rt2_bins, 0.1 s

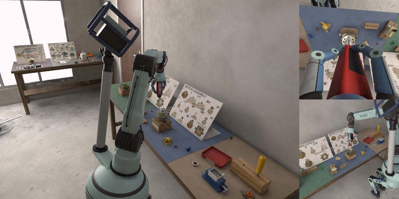R 374 267 314, 2 1 -100, 57 82 2, 37, tips 0 -27 146, 26 3 145, -12 24 144. Base. Camera -450 -710 865, 54 72 -43, 80 -60 1

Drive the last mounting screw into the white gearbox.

0 128 128 125 128 128 128 215 128 128 128 128 128 128 128 128 128 128 128 128
